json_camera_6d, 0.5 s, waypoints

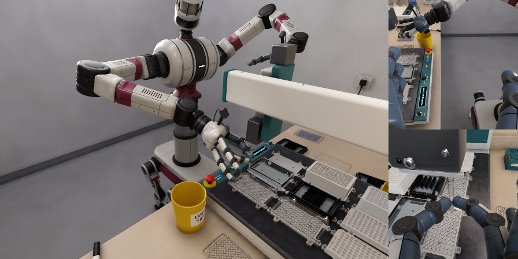R 150 78 592, 77 57 -29, -57 39 -72, 0, tips 0 -12 144, 23 85 142, 0 6 146, -23 81 144. L 302 -274 883, -77 55 -32, -56 -35 75, 126, tips 0 76 145, 23 -74 147, 0 -74 147, -23 -74 147. Camera 566, -1 -88 -47
{"right": {"position": [0.150, 0.078, 0.592], "rotation": [0.297, -0.720, -0.627, -0.569, 0.394, -0.722], "gripper": 0.000, "thumb": [0.000, -0.012, 0.144], "index": [0.023, 0.085, 0.142], "middle": [0.000, 0.006, 0.146], "ring": [-0.023, 0.081, 0.144]}, "left": {"position": [0.302, -0.274, 0.883], "rotation": [-0.297, -0.757, -0.583, -0.562, -0.355, 0.747], "gripper": 0.126, "thumb": [0.000, 0.076, 0.145], "index": [0.023, -0.074, 0.147], "middle": [0.000, -0.074, 0.147], "ring": [-0.023, -0.074, 0.147]}}

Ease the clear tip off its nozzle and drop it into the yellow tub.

{"right": {"position": [0.142, 0.081, 0.590], "rotation": [0.309, -0.715, -0.627, -0.572, 0.386, -0.723], "gripper": 0.000, "thumb": [0.000, -0.006, 0.142], "index": [0.023, 0.082, 0.143], "middle": [0.000, -0.004, 0.142], "ring": [-0.023, 0.080, 0.144]}, "left": {"position": [0.302, -0.273, 0.883], "rotation": [-0.297, -0.757, -0.583, -0.562, -0.355, 0.747], "gripper": 0.126, "thumb": [0.000, 0.076, 0.145], "index": [0.023, -0.074, 0.147], "middle": [0.000, -0.074, 0.147], "ring": [-0.023, -0.074, 0.147]}}
